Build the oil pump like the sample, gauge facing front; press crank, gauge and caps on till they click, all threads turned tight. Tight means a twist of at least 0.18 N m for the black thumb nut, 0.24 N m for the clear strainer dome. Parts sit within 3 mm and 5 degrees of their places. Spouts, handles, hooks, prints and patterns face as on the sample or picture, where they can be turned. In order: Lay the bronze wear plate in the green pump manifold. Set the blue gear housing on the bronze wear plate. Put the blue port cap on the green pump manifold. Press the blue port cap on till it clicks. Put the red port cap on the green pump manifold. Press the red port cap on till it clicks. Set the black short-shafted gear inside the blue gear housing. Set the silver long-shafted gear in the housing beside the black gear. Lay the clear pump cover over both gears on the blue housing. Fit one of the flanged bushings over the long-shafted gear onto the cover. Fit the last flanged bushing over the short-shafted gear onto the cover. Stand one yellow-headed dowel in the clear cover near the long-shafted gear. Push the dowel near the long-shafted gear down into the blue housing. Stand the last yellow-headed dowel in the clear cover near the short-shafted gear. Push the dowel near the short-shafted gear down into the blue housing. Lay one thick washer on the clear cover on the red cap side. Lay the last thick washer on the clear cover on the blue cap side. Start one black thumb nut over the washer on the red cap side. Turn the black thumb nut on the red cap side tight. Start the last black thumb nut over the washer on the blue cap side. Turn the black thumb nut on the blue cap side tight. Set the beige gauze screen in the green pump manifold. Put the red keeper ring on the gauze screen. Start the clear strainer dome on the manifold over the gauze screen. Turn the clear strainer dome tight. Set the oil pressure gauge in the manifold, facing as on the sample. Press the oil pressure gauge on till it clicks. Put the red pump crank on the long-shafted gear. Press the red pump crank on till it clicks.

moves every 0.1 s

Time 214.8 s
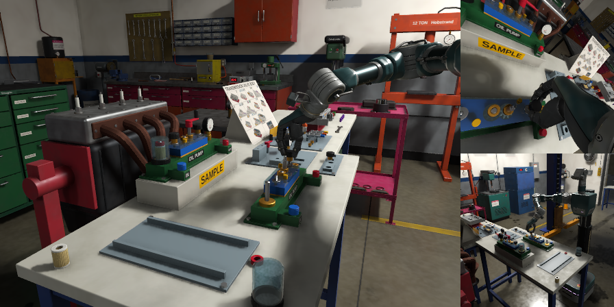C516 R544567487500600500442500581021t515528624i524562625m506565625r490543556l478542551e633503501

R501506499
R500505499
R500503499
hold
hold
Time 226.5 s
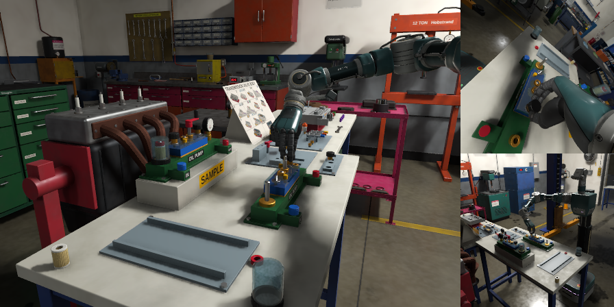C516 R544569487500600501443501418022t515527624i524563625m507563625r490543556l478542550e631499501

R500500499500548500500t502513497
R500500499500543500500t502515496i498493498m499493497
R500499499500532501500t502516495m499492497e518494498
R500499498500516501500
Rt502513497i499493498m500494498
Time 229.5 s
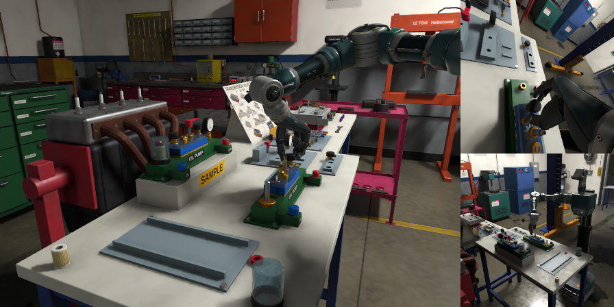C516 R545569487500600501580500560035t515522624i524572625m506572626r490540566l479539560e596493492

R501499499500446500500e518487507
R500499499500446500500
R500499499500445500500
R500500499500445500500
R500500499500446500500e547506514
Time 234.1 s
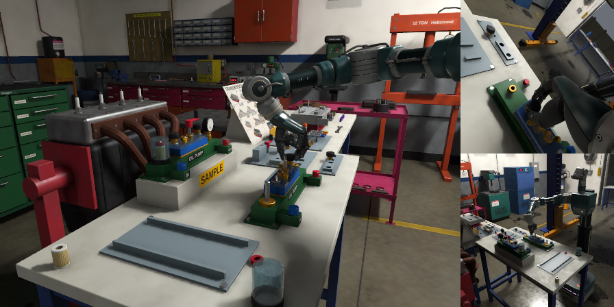C516 R545570487500600500600500494021t515527624i523563625m506562625r490543556l478542551e597506493

R500499498500556500500
R500499498501557501500
R500500498500556501500
R500499498500556500500e525492511
R500499498500556500500t499512497i499494498m499493497
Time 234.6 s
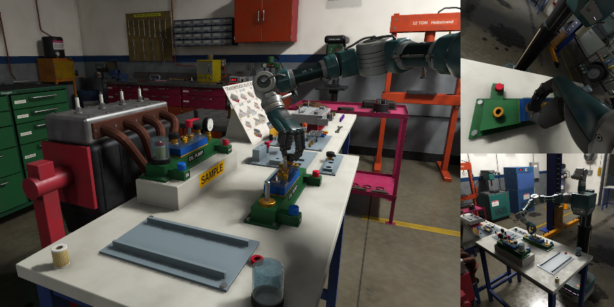C516 R545569487500600501548501412021t516527624i524563625m506562625r490543556l478542551e604500496

R500499498500556500500
R500499499500556501500t499512497
R500499499500556501500i500495499m500494498
R500499499500556501500
R500499499500556500500
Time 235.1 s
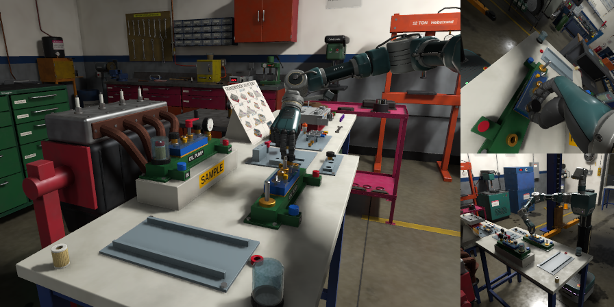C516 R544570487500600501451501413022t514526624i524563625m506563625r490543556l478542551e628499501

R500499499500551500500m500493497
R500500499500545501500t501513497i499494499m500492497
R501500499501538501500t502515496i498493498m500491496
R501499499500524500500t502514497i498494499m500492497
Rt502512497i499495498
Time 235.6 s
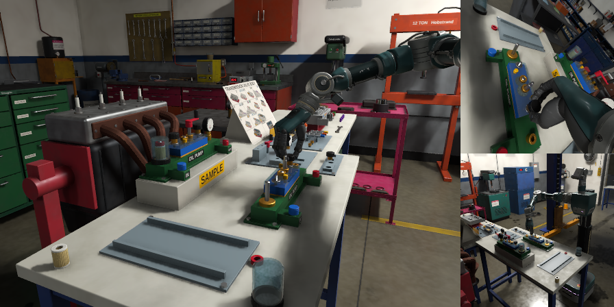C516 R544569487500600500409500459021t514526624i524563626m506563625r490543556l478542551e643497501

R500500499500502500500t502514496i499494498m499491496
Rt502512497i499495498m499492497
R501499498m500493497
hold
Rt501509498i499496499m500495498
R501499498500499500500t500503500i500499500m499498500
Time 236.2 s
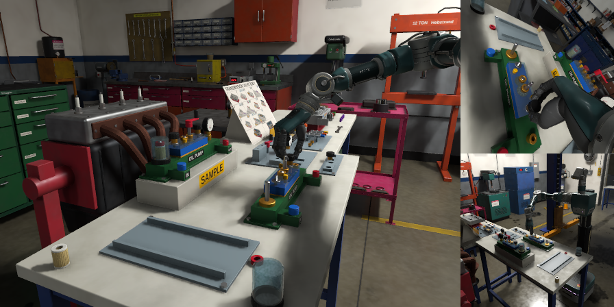C516 R544570487500600500408500460022t514526624i524563625m506563625r490543556l478542551e643497501

R501499498500497500500t500499500i500501500m499500500
R501500499500494500500t500499500i500501500m500501500
R501500499500491500500t500498500i500502500m500502500
R501499498500482500500t500498500i500502500m500502500
R500499498500472500500t500495500i500507500m500507500r500499501l500499501
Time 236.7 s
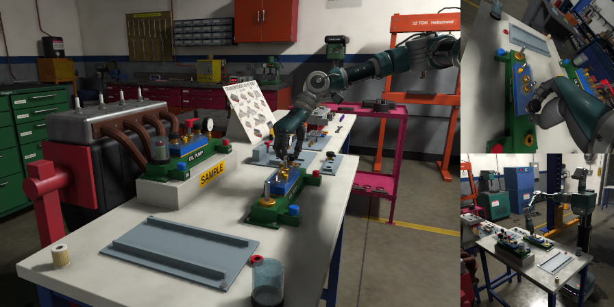C516 R544569487499600500419500442028t514523625i524566626m505565626r490543556l478542551e641498501

R500500498500460500500t500497500m501508499r500499502l500500503
R500500498501451500500t500499500r500498506l500499504
R500499498500446500500m501502500r500499504l501497504e452501498
R500499498500445500500r500499506l501498505
R501499498500445500500r500499505
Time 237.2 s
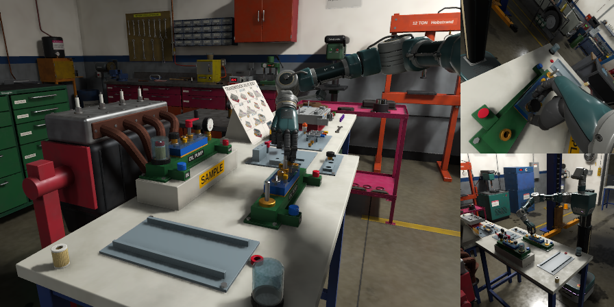C516 R544570487499600500494500400035t514521624i524572626m507571625r490541563l479539557e621499501

R502500497501444500500m500501500
R501499498501445500500l500500502
R501499499501445499500r500500501e458497486
R502500500501445499500
R501499500502445500500
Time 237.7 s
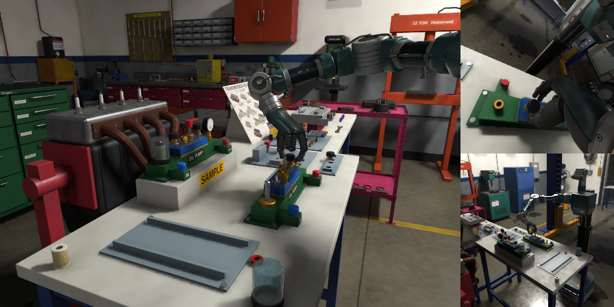C516 R545570487499600499580500440035t515521624i524572626m506572625r490540566l478539560e600499494

R501499500502445500500
R501499500501445500500e484490492
R501500500501445499500
R500499500501445500500
R501499500501445500500
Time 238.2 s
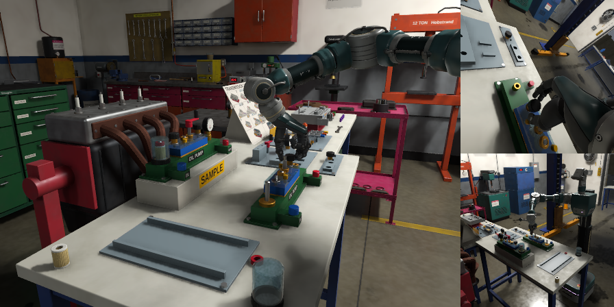C516 R544570487499600500594500534035t515521624i524572626m506572625r490540566l478539560e595494491

R501499500500446500500
R501500499500446500500e515488506
R500499499500446500500
R500499498500445500500
R500500499500445500500
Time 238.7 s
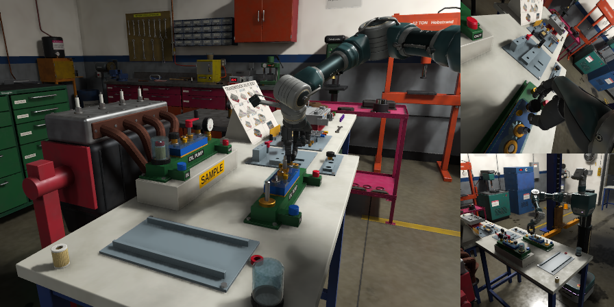C516 R544570487500600500523500597035t515521624i524572626m506572625r490540566l478539560e604488495

R500500499500446500500e544503514
R500499499500446500500
R500499498500446500500e557512512
R500499499500446501500
R500500499500446501500
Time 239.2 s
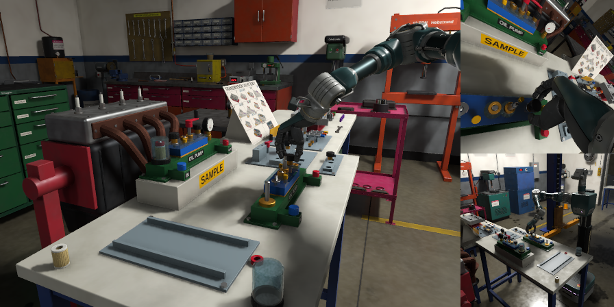C516 R544570487500600500432500574035t515521624i524572626m506572625r490540566l478539560e629492501

R500499499500448501500
R500499500500455500500
R500499500500462501500
R500500500499466501500
R500499500500476501500
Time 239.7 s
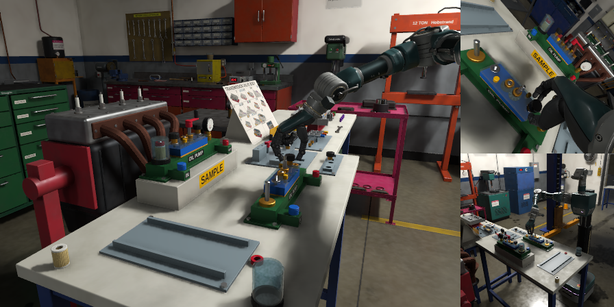C516 R544570487500600500400500509035t515521624i524572626m506572625r490540566l478539560e644494501

R500498500500489501500
R500499499500497500500
hold
hold
Rt500502500i500498500m500499500
Rt500506500i500494500m500495500
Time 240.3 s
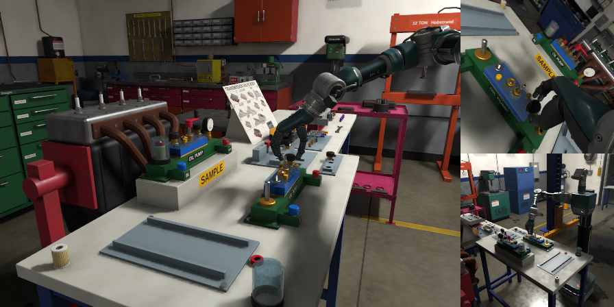C516 R544569487500600500400500504035t515522624i524572626m506571625r490540566l478539560e645493501

hold
Rt500505500i500494500m500495500
Rt501500500i500494500m500495500
Rt500499500i500494500m500495500
Ri500499500m500495500
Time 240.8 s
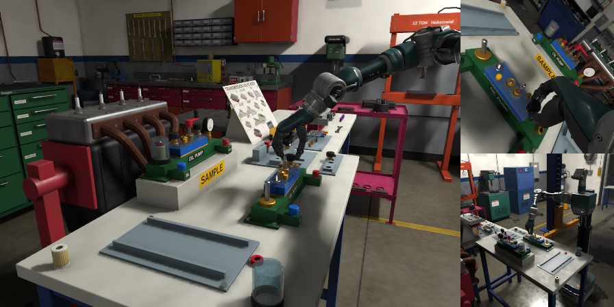C516 R544569487500600500400500504025t515525625i524563626m506564625r490540566l478539560e645493501

Rt501510498i499496499m500498499l501500499
Rt502522494i498491497m500494497r500500497l501500497
Rt503528490i498487495m499491495
Rt502522493i498489496m499492496r500500497
R500499498500507500500t502522493i498488496m499491496r500500497l501500497
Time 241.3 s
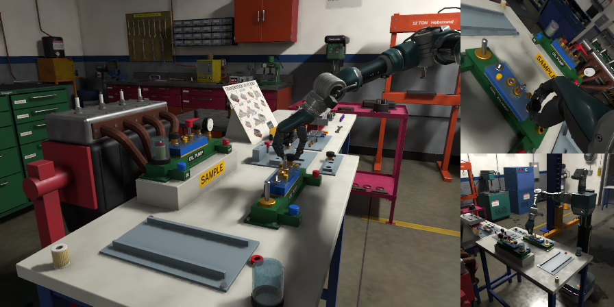C516 R544570487500600500400500504020t515528624i524563626m506563625r490540563l479539557e645493501

R500499498500517500500r500500497
R501500498500528500500r500500497e496508501
R501499499501537500500r500500497l500500498
R501499499501544500500t503524492i498486496m500489496l500500498
R500500499500551500500t504527491i497484495m500488495r500501497l500500498
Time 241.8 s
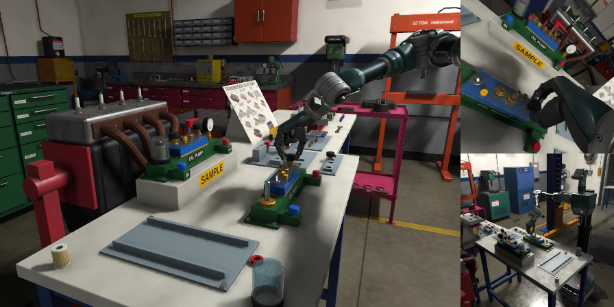C516 R544570487500600501415500553020t514528624i524563626m506563625r491540559l479539553e640496501

R500500499500556500500t504529489i497483494m500486494l500501498
R501500499500558500500t504530489e445497496
R501500499501558500500r499501499
R501499498500558499500l500501499
R501499498500553499500
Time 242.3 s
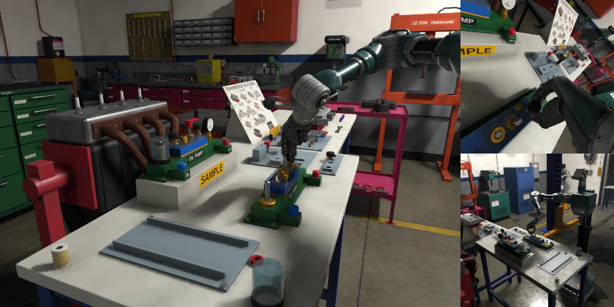C516 R544570487499600500501500600020t513528624i525562626m506563625r490541557l479541551e614496499

R501499498500533499500t505530489r500502499
hold
hold
Rt505522493i497488496m500491496l500501500
R501500498500506500500
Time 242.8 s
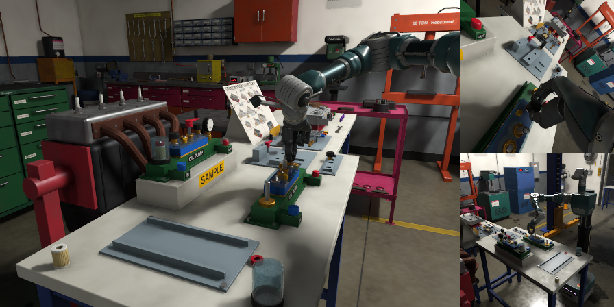C516 R544570487500600501529500596020t514528624i525562626m506563625r490543556l478541551e608497497

R501500498500526500500e484499494
R501500498500546500500t503522493e471489488
R500500498500555500500e469485486
R500499498500557500500t502525492i498485495m499490496e475492488
R501499498500558500500t503527490i497484494m499488495e484500492
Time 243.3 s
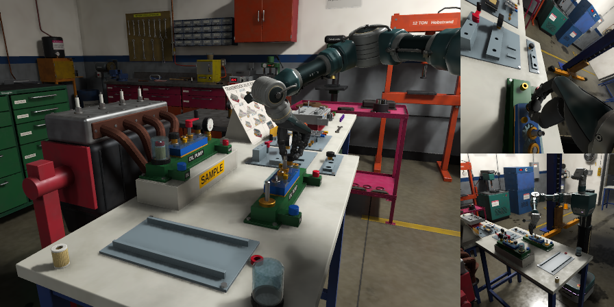C516 R545570487500600501587500550020t515528624i524563626m506563625r490543556l478542551e596493492

R501499498500553500500t504530489i497483493m499487494e490502495
R501499498500533500500
hold
hold
R501499498500503500500
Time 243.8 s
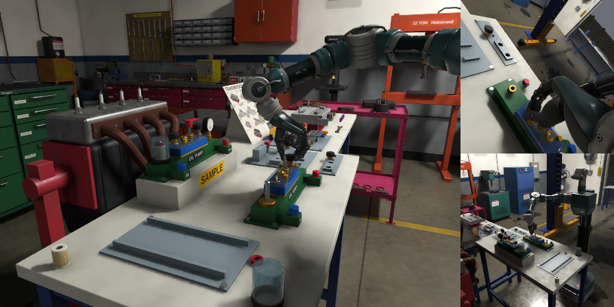C516 R545570487500600501600500502020t515528624i524562625m506562624r490543556l478542551e594493491

R500499498500523501500
R500499498500544501500
R501499498500555500500e512507506
R500499498500557500500
R500499498500558500500
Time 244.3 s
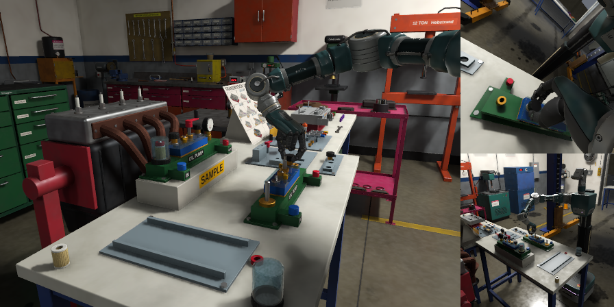C516 R545570487500600501582500443020t515528624i525562625m506562624r490543556l478542551e599496494

R500499498500554501500
R501499498500535501500
hold
hold
hold
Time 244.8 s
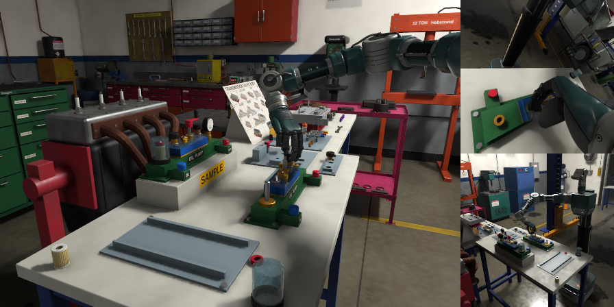C516 R545570487500600501533501406020t515528624i525562625m505562624r490543556l478542551e609498497

R500499498500523500500
R500499498500546500500t502530489m500488495
R501499498500557501500e548498510
R501499499500557501500
R500499499500557500500
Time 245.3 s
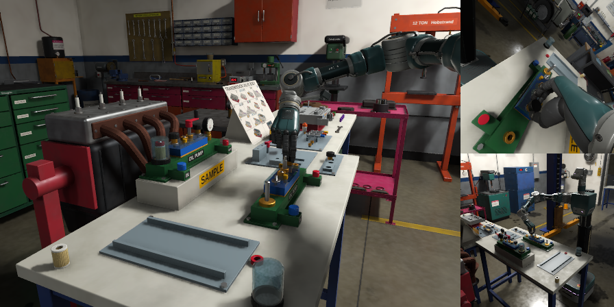C516 R545570487500600501462501407020t514528624i525562625m506563625r490543556l478542551e627497501

R500499499500553500500
R500499498500535501500t504527491i497485495m500489496
R499499498500515501500t505530489i496483494m500487495
Rt505528490i497485495m500488495
Rt505529489i497484494
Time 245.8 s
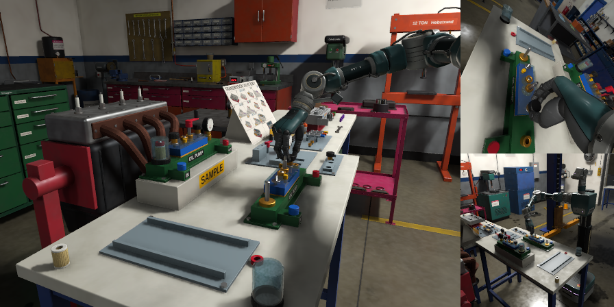C516 R544570487500600501421500439020t514527624i524562625m506562625r490543556l478542551e638496501

Rt503525492i498487496m500490496
R500499498500499500500t501510498i499495499m500496499
R501499498500498500500t500499500i499500500m500501500
R501499498500497500500t500499500i499501500
R501500499500496500500t500499500i499502500m500502500
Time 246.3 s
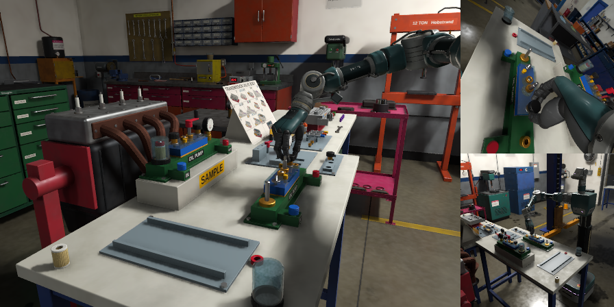C516 R544570487500600500423500436024t514524625i524563626m506564625r490543556l478542551e638496501

R501500499500495500500t500499500i500503500m500503500
R501499499500491500500t500496500i500506500m500506500r500500501l500500501
R500499498500483500500t500495499i500508499m500508500r500498504l500498504
R500499498500475500500t500497499i500506499m500505500r500499503l500499503
R500500498500462500500t501500500i500503500r500498506l500499504
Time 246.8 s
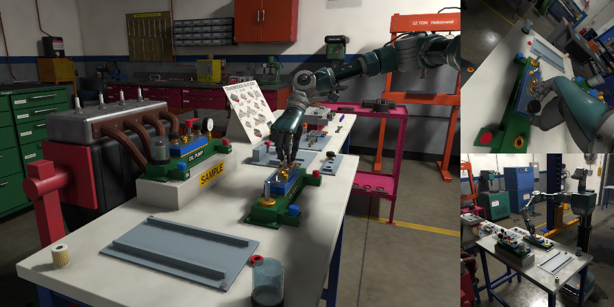C516 R544570487500600500445500416036t514520624i524572625m506572625r490542559l478541554e633497502

R501500498500451500500r500499505e455501496
R501500498500445500500r500500504l501498504
R501499498501444500500t500501500r500500502
R501499497501443499500r500500502l501499503
R501499498501443499500
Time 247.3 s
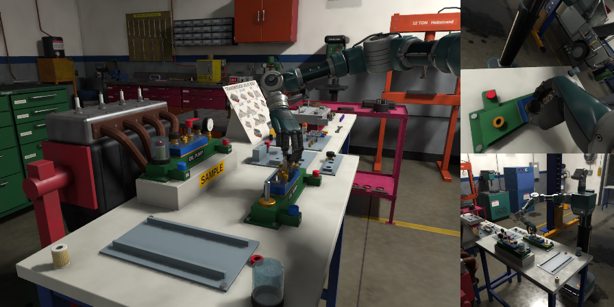C516 R544570487499600500539501408035t515522625i524572626m506571625r490541565l479539559e610498498

R501499499501443499500r500500502e460498485
R502499500501444499500
R502499500501444499500
R502500500501444500500e480490490
R501499500501443500500
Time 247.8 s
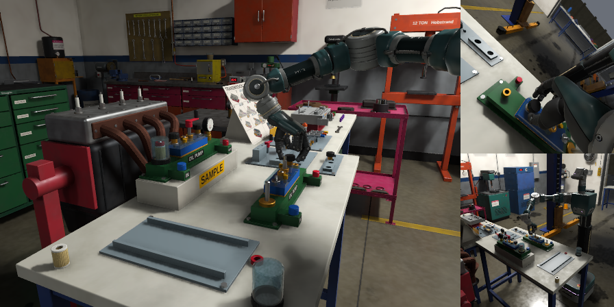C516 R545570487499600500599501484035t515522625i524572626m506571625r490541566l479539559e595495492

R500499499501443500500
R500499499500444500500
R501500499500444499500
R501499500501444499500
R500499499501444500500e518487507
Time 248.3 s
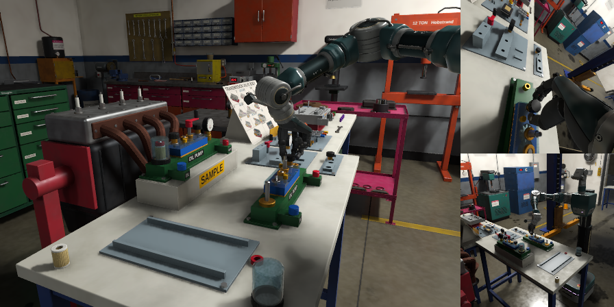C516 R545570487500600501565500576035t515522625i524572626m506571625r490541566l479539559e597489492

R500499499500444500500
R500500499500444500500
R500500499500444500500e545505516
R500499498500444500500e554517517
R500499499500445500500
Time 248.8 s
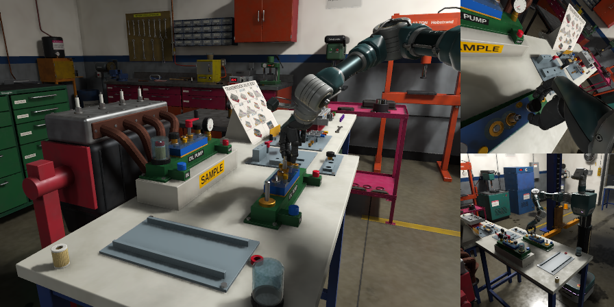C516 R544570487500600500470500595035t515522625i524572626m506571625r490541566l479539559e616489499

R500499499500445501500e560516509
R500499499500445501500
R501500500500446500500
R500499500500452500500
R500499500499460501500
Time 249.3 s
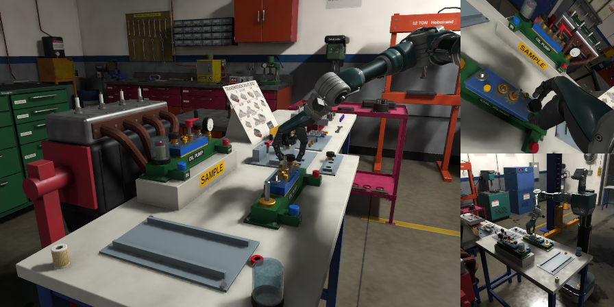C516 R544570487501600501406500533035t515522625i524572626m506571625r490541566l479539559e641494501

R500499500499464501500
R500499500499474501500
R499499500500488501500
hold
hold
Rt500501500i500498500
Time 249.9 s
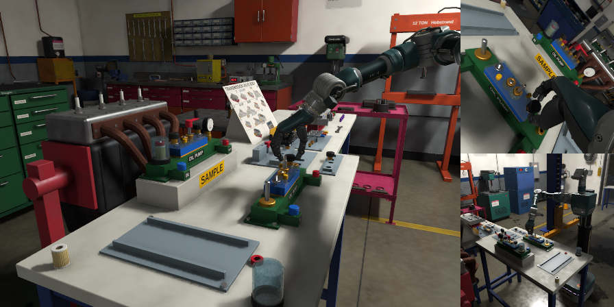C516 R544570487499600501400499504035t515522625i524572626m506571625r490541566l479539559e645494501

Rt500505500i500494500m500495500
Ri500494500
Rt500505500i500494500m500495500
Rt500500499i500494500m500495500
Rt500499500i500494500m500495500
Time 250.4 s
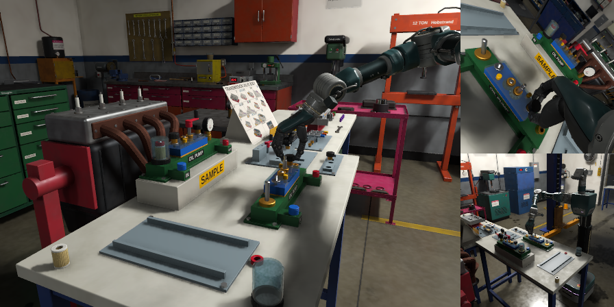C516 R544570487499600500400499504025t515525625i524565626m506565625r490541566l479539559e645494501

Ri500499500m500495500
Rt501508499i499495499m500498499r500500499
Rt502521495i499491497m500494497r500500497l500500498
Rt503528491i498486495m499490495l501500497
Rt502522493i498489496m499492496r500500497
